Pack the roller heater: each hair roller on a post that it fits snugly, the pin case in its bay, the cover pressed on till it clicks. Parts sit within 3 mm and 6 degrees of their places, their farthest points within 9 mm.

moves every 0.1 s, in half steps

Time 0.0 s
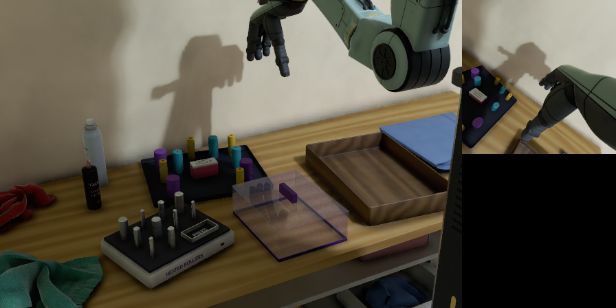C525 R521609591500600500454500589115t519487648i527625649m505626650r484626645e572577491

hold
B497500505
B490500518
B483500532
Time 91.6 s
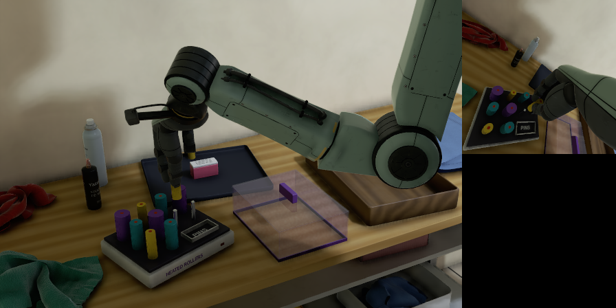C525 R473634505500600501470499596005t520544648i531565650m508571649r486552568e566606468

hold
Rt501514496i499493497m500492497
Rt500511497i499494498m500493498
R500502502m500493497
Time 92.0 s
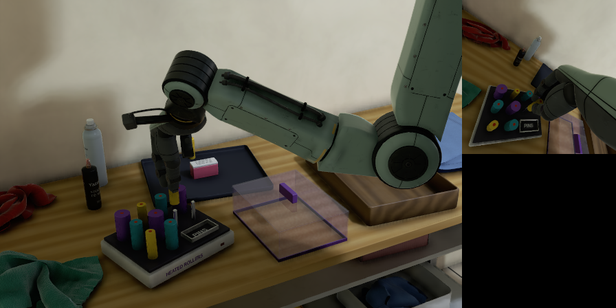C525 R472635503500600500470500595005t519543648i531565649m508571649r486552568e566606467

R500514506i498495498
R497528510t501512496
R498530508
R500526504
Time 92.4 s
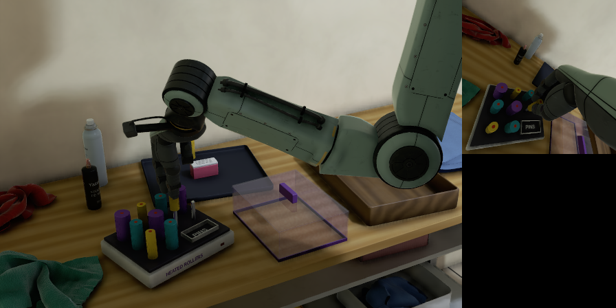C525 R472639504501600500470501595006t519543648i530565649m508571649r486552568e567606468

R502526498i499495498
R502526492
R502518494t502514495i499494498
R502510498t502516495i499493498m499492497
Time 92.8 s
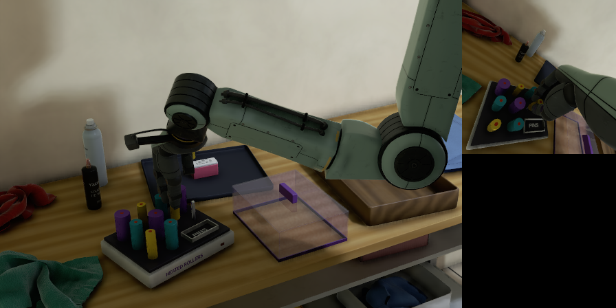C525 R472644503500600500470500595006t519543648i530565649m508571649r486552568e568606467

Rt502518493i498492497m499491496
Rt502518494
Rt501514496i498494498m500493498
R500500500t500504499i500498499m500497499
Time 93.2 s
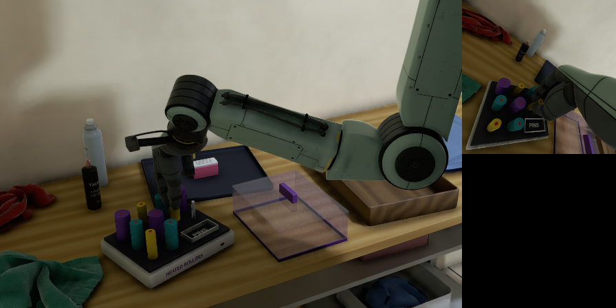C525 R472645503500600500470500595005t519544648i530565649m507571649r486552568e569606467

R500498500t500499500i501500500m501500500
R500496500i500501500m500501500
R500490500t500499500i500501500
R500470500i500502500m500501500
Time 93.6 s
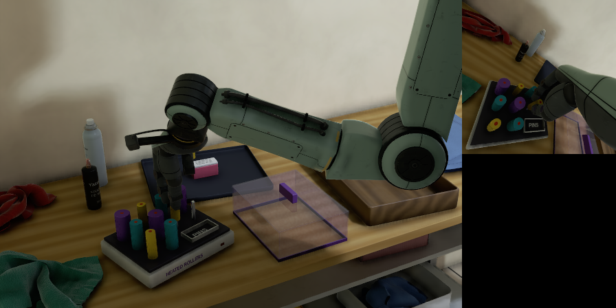C525 R472644503500600500470500595009t519541648i531566650m508573650r486552568e568606467

R500454500t500498500i500503500m500503500
R498466500t500495500i500507500m500505500r500499503
R498488500t500496500i500508500m500504500r500499506
Rr500499506
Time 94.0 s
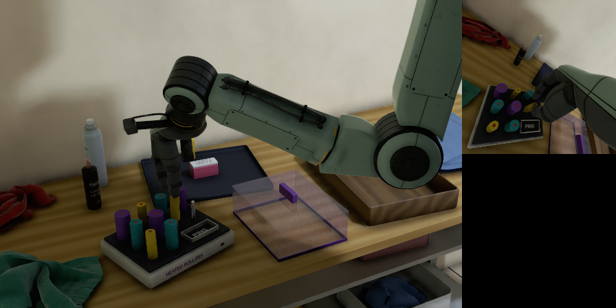C525 R472638503500600500470500595016t519538648i531571650m508576650r486551569e567606467

Rm500499500r500499506
R502500502t500502500i500498500r501498507
R504502506t500505500i499496500m500496500
R503504510m500496500
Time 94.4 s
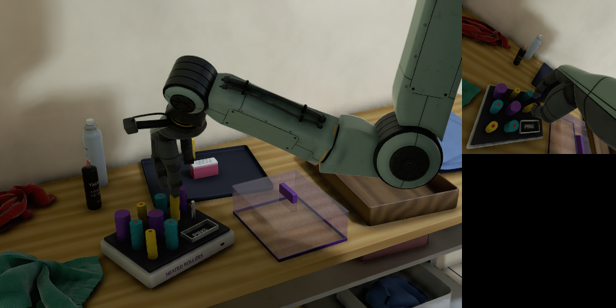C525 R472638504500600500470500595018t519538648i531574650m508576650r486549578e567606468

R502504508t500504500i500496500m500496500
R500502504t500504500i500496500m500496500
R500502500i500496500m500496500
R500502500t500504500i500495500m500495500
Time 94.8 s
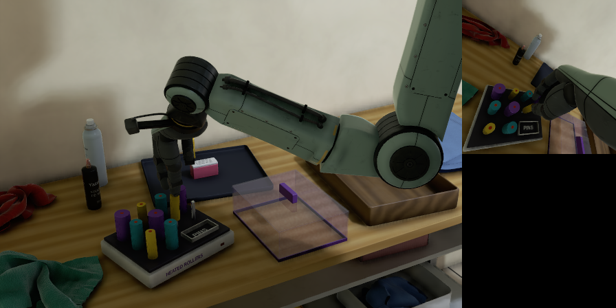C525 R472638505500600500470500595006t519544649i531568650m508571650r487549580e567606468

R500504500t500504500i500495500m500495500
R500506500t500504500i500495500m500495500
R500514500t500504500i500496500m500495500
R500524498t500500499i500499500m501500500
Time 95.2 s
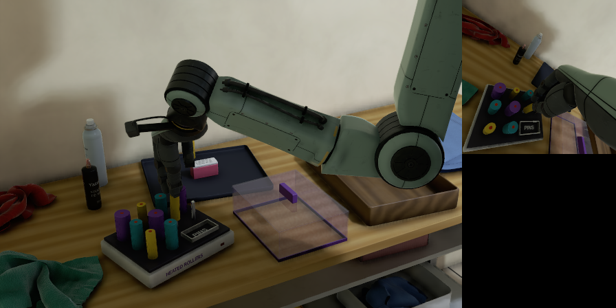C525 R472640505500600500470500595000t519548649i531563650m508565650r487549580e567606468

R500530498t501504498i499498499m500499499r500500499
R502532500t501506497i499498498m500498498r500500497
R502532500t501507498i499497498r500500496
R502532500t501507498m500497498
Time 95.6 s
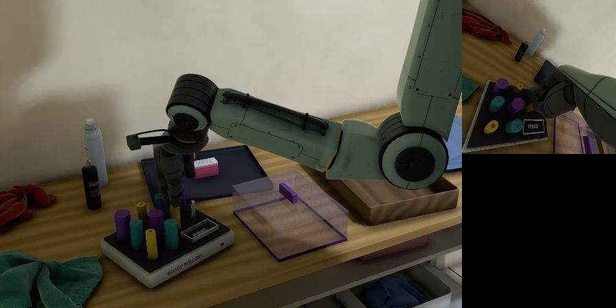C525 R472645505500600500470500595000t520549647i530562649m508565649r487549578e569606467

R502528500t501509498i499497499r500500497
R502528502t502509498m500495498r500500497
Rt502509497i499496498r500500497
Rt502510496i499495498m499494497r500501497
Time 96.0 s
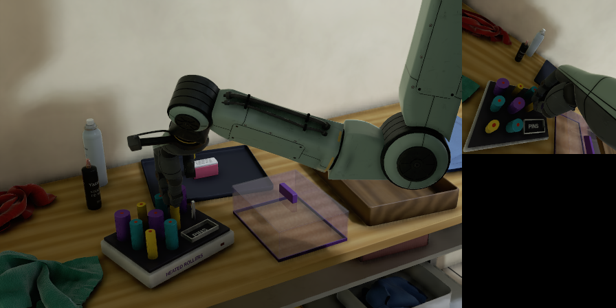C525 R472645504499600500470500595000t518550647i530562649m508566650r487549573e569606467

R502524502
R502502504t502503499i500501500m500498498r500500501
R501476512500502498500t502491501i501511501m500508500r500499505
R499462546500508500500t501482502i502517501m500513501r500499507
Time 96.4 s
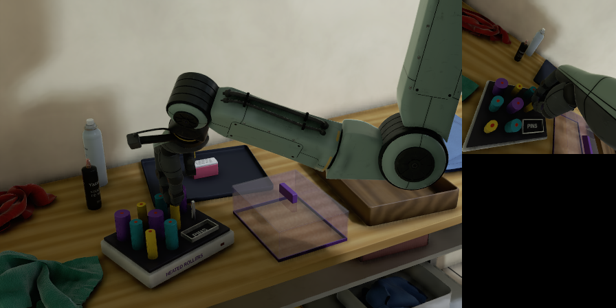C525 R472644506501600499471501596000t519550647i530564649m508566648r487549573e568606468

R503464580500516500500t500482502i501515501m500515501r500499506
R504478598502520500500i500510501
R502492604502522500500i499504500
R502498606500524500500
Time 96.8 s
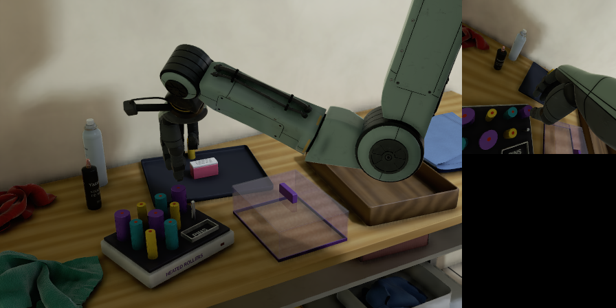C525 R473638525500600499484501599028t519532649i531580650m508580649r487548579e561605472

R502498606502526500500
R502500606502528500500
R502500604502530500500
R504500606502530500500
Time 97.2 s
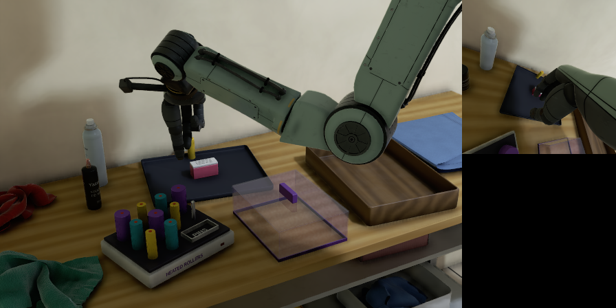C525 R473638548500600499505501600029t519532649i531580650m508581649r487548579e551601481

R504500606502528500500
R502502606502528500500
R502506604502528500500
R502512604502528500500
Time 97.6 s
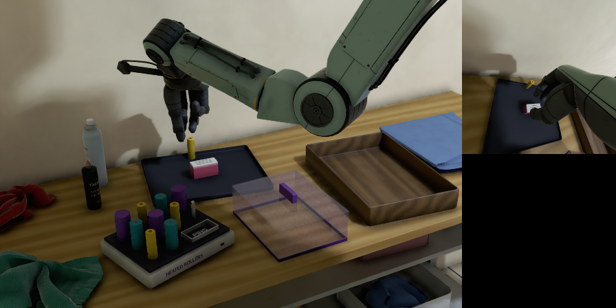C525 R473639572500600499526501597029t519532649i531580650m508581649r487548579e540594494

R502518602502526500500
R501524586502520500500
R502528570502516500500
R502532558502512500500
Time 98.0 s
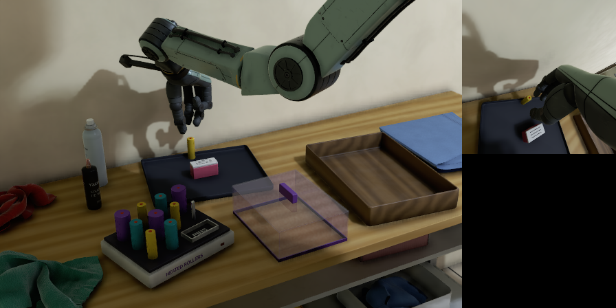C525 R473645591500600499541501591029t519532649i531580650m508581649r487548579e531583508

R500540540502510500500
R499542520502508500500
R500526508
R500508502
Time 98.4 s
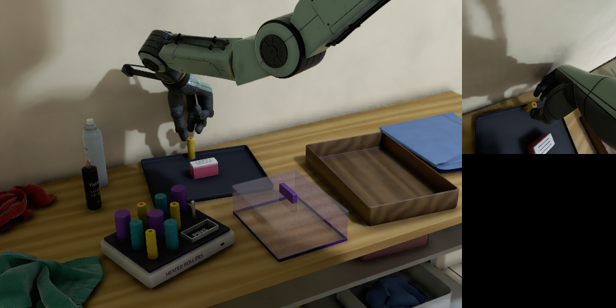C525 R473652597501600499546501589029t519532649i531580650m508581649r487548579e527576514

hold
hold
R500514498t500504500i500499500m500499500
R500528498t500507500i500496500m500496500
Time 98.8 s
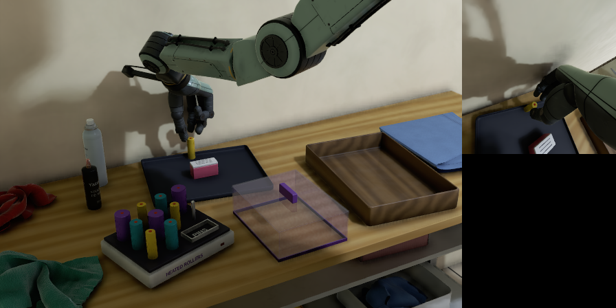C525 R474653597500600499546500589029t519533649i531580650m508581649r487548579e527576513

R500530498
R500526500t500505500i500496500m500496500
R500516500t500505500i500496500m500496500
Ri500496500m500496500
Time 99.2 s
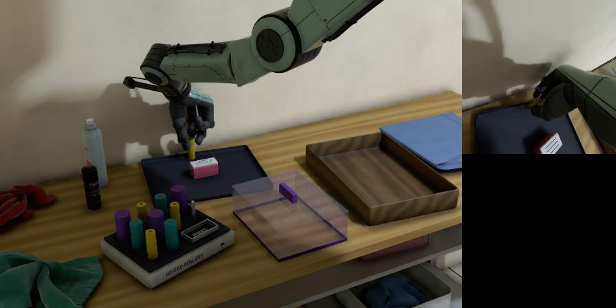C525 R474659597500600499546500589016t519540649i531575650m508576649r487548579e525574515

Rt500505500i500496500m500496500
Rt500505500i500495500m500496500
Rt500500499i500495500m500496500
Rt500504498i500499499m500499499
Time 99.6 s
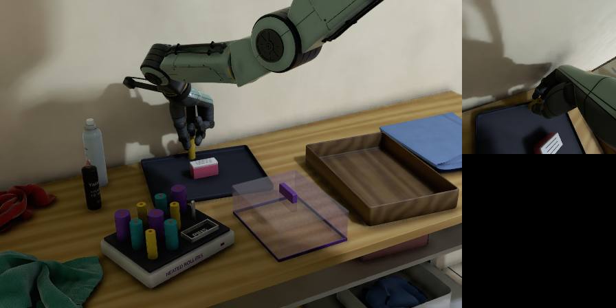C525 R474659597500600500546500589010t519542649i531571650m508572650r487548579e525574515

R500496500t501512496i499496498m500496498r500501498
R500472500t502521493i498494497m500494497r500500496
R500446500t503521493i498492497m500492496
R500424496t502518493i498491497r500500496
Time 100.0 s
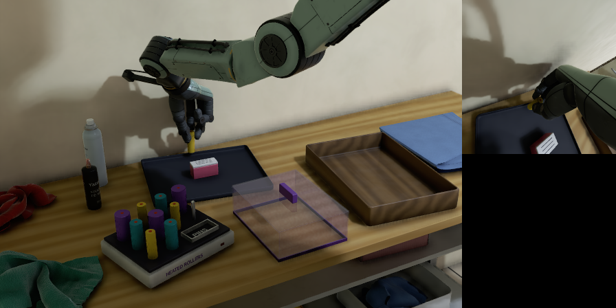C525 R474655597500600499546500589007t519546648i531572650m508572649r487548577e527577513

R500412492500498500500t502517494m499491496r500500497
R502424474500494500500i498490497r500500497
R503444450500492500500r500500497
R504458430498490498500
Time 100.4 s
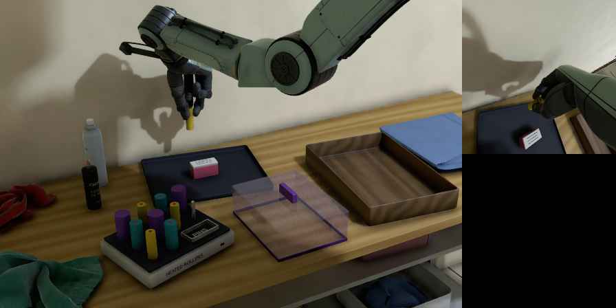C525 R474637591499600500543500590006t519546648i530572650m507571649r487548572e532584507

R505470412498488498500m500492497r500501497
R506482400500486500500
R506494394500484500500
R507498392498484498500r499501498
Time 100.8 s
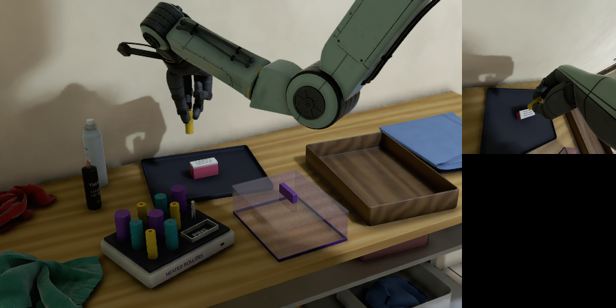C525 R475632573499600501535500594006t519546648i530572650m507571649r487549570e540594494

R507502390498484498500
R505502390498482500500
R505502392498482500500r500502499
R507502392498484498500
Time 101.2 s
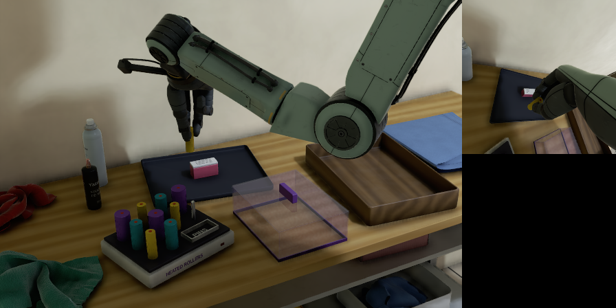C525 R477631546500600500521500598006t519546648i530572650m507571649r486550568e550601481

R507502392498484498500
R505504392498484500500
R507508392498486500500
R506510398498488500500
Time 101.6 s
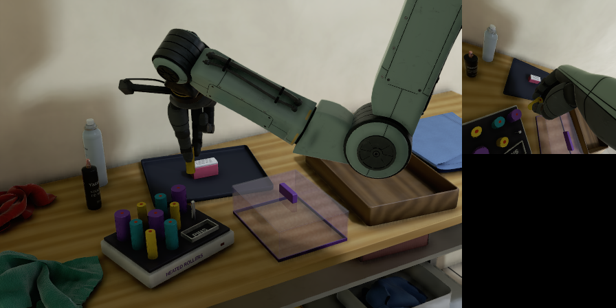C525 R479632523500600501510499600006t519546648i530572650m507571649r486552567e559604472

R505516420498490500500
R501520446498494500500
R500514474
hold
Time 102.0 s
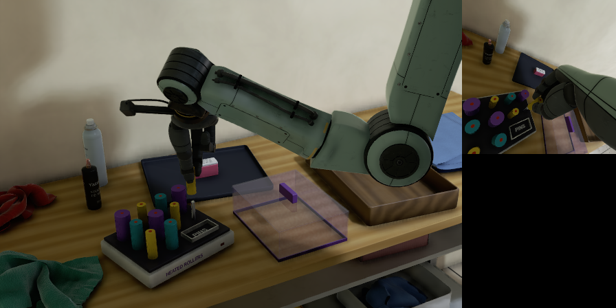C525 R480635510500600500505500600006t519546648i530572650m507571649r486552567e564605468

hold
hold
R502516504
R502530508
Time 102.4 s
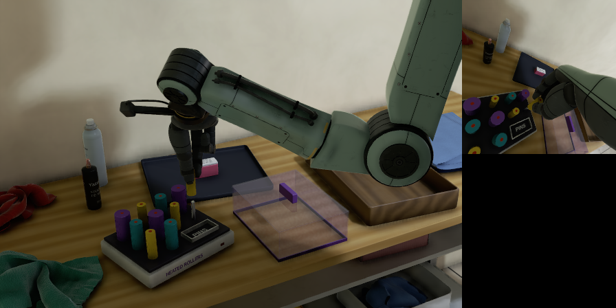C525 R480636510500600500505500600006t519546648i530572650m507571649r486552567e564605468

R500530506
R500524500
R500526496
R502528494
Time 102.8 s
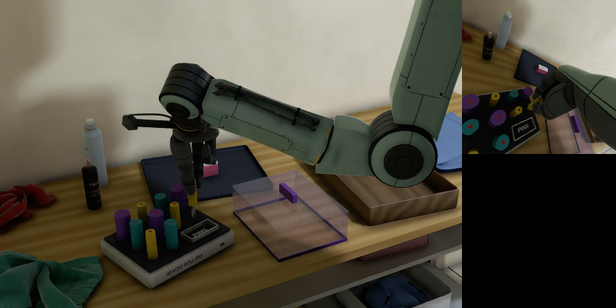C525 R480642511500600500505500600006t519546648i530572650m507571649r486552567e565605468

R502522496
hold
hold
hold
R500502500t501512496i499492497m500494497
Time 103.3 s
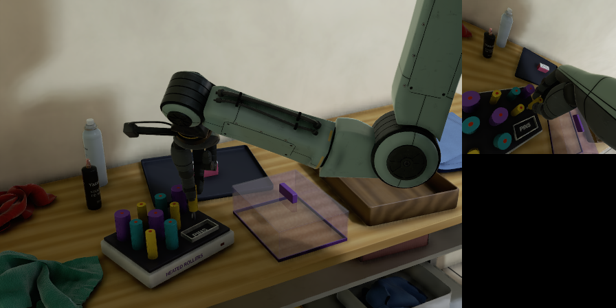C525 R480645511500600500505500600006t519546648i530572650m507571649r486552567e566606468

R500500500t500504499i500497499m500498499
R500498500t500499500i500501500m500501500
R500492500
R500470500i499501500m500501500
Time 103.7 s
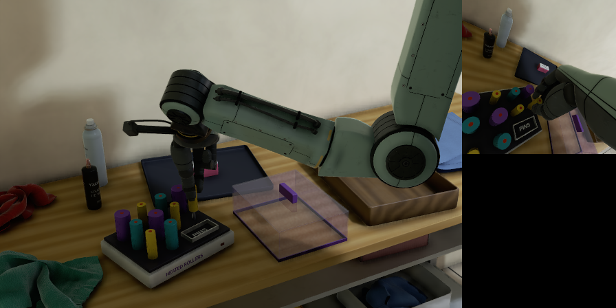C525 R480643511500600500505500600010t519543648i531573650m507573649r486552567e566606468

R500450500t500500499i500501500m500501500
R500462500t500498500i500503500m500503500
R500486500t500494500r500498504
Rt500494501i500502500r500499506
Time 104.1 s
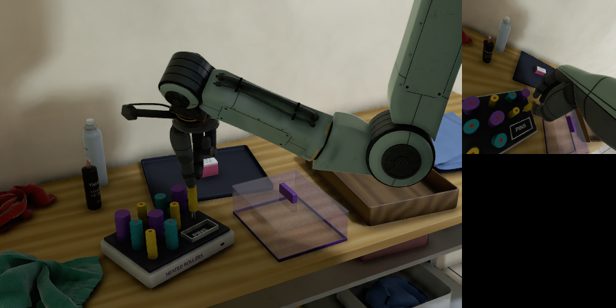C525 R480637511500600500505500600016t519540648i531576650m507575649r486551569e564605468

Rm501501500r500499506
Rt500501500i500498500m501499500r500498509
R500502506t500505500i500495500m501496500
R499502514
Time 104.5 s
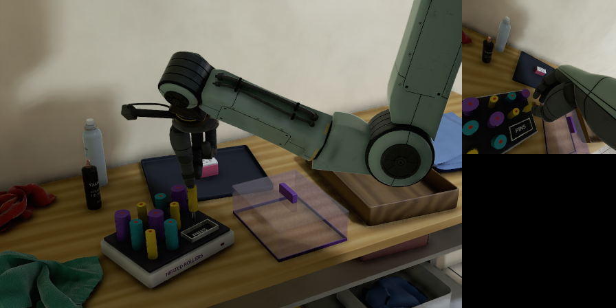C525 R480637512500600500505500600013t519541648i531573650m508573649r486548579e564605469

R501504510i500495500m500496500
Rt500504500i500495500m500496500
R500504500i500495500m500496500
Rt500504500i500494500m500495500
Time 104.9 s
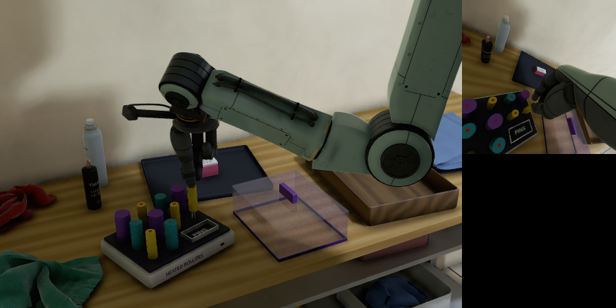C525 R480638512500600500505500600005t519545649i531568650m509569650r486548579e564605469

R500504500t500504500i500494500m500495500
R500506500t500504500m500495500
R500514500t500502500i500499499m500498500
R500524500t501505498i499496498m499498499r500500499
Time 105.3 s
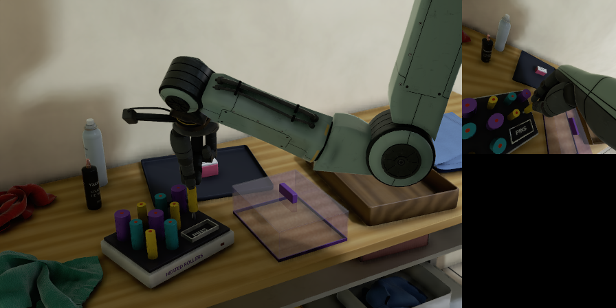C525 R480639512500600500505500600000t519548649i531562650m509564650r486548579e565605469

R504532498t501507498i499496499m499497499r500500498
R506536498m499496498r500500497
R504536500t501507498i499496499r500500496
R502534500t501508497i499495498m500496498
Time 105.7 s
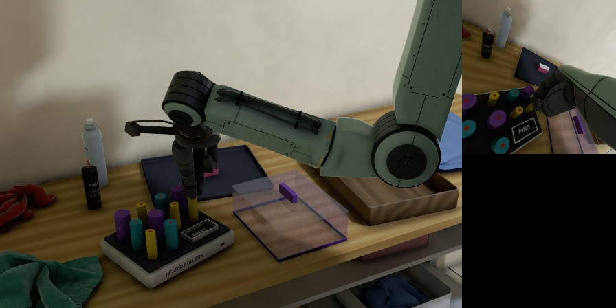C525 R480645512499600500505500600000t519549648i530561650m508564650r486548576e566606468

R502530500t501509497m500496498r500501497
Rt502510497i499495498m500495498r500501497
Rt502511496m500494497
Rt502512496i499494498r500501497
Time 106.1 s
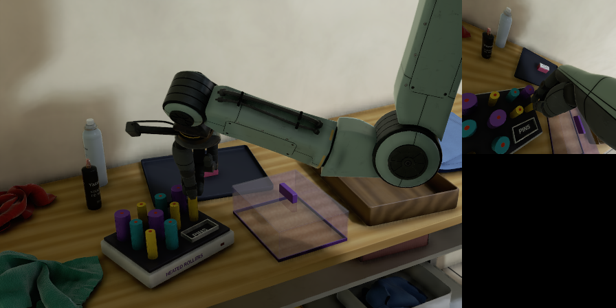C525 R480645512499600500505500600000t519550648i531561650m508565650r486549572e566606468

R502526502
R502510502t501505498i499500499m500498498r500500501
R502492502t500493500i500510501m500507499r500499506
R500474502t500485501i500511500m500513500r500498508
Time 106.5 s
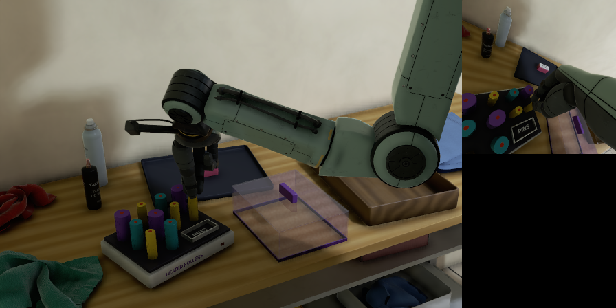C525 R480644512500600499505501600000t520548647i531565650m508567648r486549575e566606468

R502464500t500484501i500513501m500513501r500499506
R502476498t500489501i500511500m500508501r500500504
Ri500507500
Rr500500501
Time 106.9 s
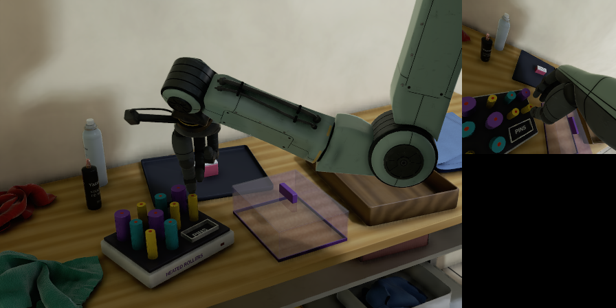C525 R481640512500600500505500600024t520534649i531577650m508578650r486549580e565606469

hold
Ri500501500
Rt500495501i500507502m500496497
Rt499481503i497523504m499482483
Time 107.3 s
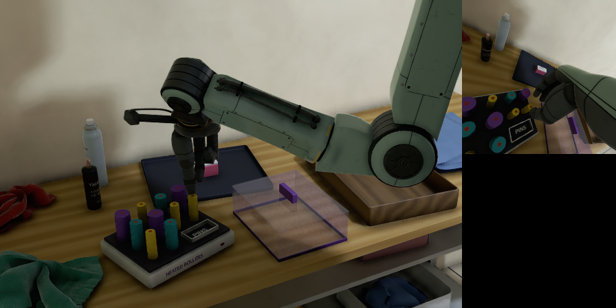C525 R481640512500600500505500600028t520532649i531582651m508576648r486549580e565606469

Rt500466501i496536501m499473461
Rt500463499i493537497m499478453
Rt501470496i494526495m501491462
Ri493512496
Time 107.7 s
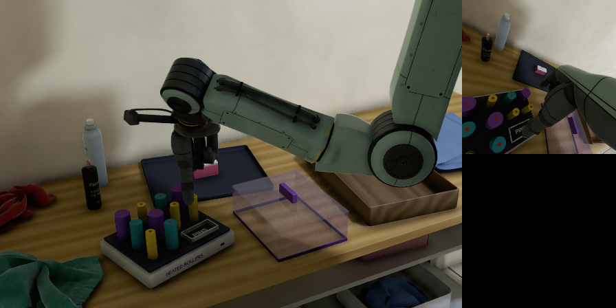C525 R481640512500600500505500600076t520491649i524623649m507551597r486549580e565605469

Rt500493498m501500493
Rm500501495
Rm500502496
hold
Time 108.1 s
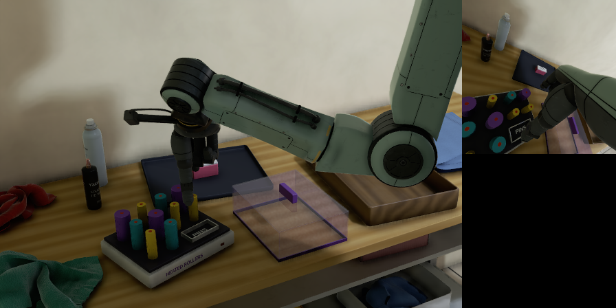C525 R481640512500600500505500600080t519487647i520620650m508553590r486549580e565605469

hold
hold
R502500526500496500500t500507501i499500500
R503502554500492500500t500510501i499496500
R503502580500488500500t500512501i500493500
